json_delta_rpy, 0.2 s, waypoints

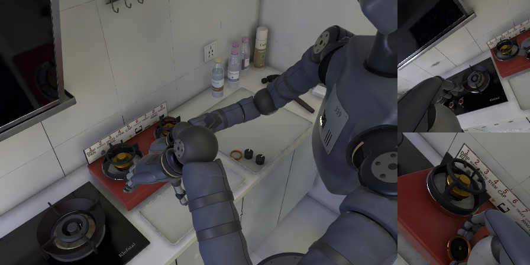R 594 -244 81, 0 1 -100, 89 -46 0, 43, tips 15 15 125, 24 72 125, 6 73 125, -10 43 56, -22 41 51. L 494 150 435, 0 0 -100, -91 41 0, 96, tips 15 12 123, 21 -106 124, 4 -106 125, -13 -107 122, -28 -104 102. Base. Camera 357 603 1026, 8 -73 -67, -100 -8 -3

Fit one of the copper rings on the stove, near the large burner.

{"right": {"position": {"x": -0.1, "y": 0.4, "z": -7.0}, "rotation": {"roll": -0.2, "pitch": 0.1, "yaw": -0.8}, "grip": 0.29, "thumb": {"thumb_x": 0.0, "thumb_y": 0.8, "thumb_z": 0.0}, "index": {"index_x": 0.0, "index_y": -0.2, "index_z": 1.0}, "middle": {"middle_x": 0.0, "middle_y": -1.1, "middle_z": 0.0}, "ring": {"ring_x": -0.3, "ring_y": -0.5, "ring_z": -0.1}, "little": {"little_x": 0.7, "little_y": -0.8, "little_z": 0.4}}, "left": {"position": {"x": -0.6, "y": -0.4, "z": -0.1}}}
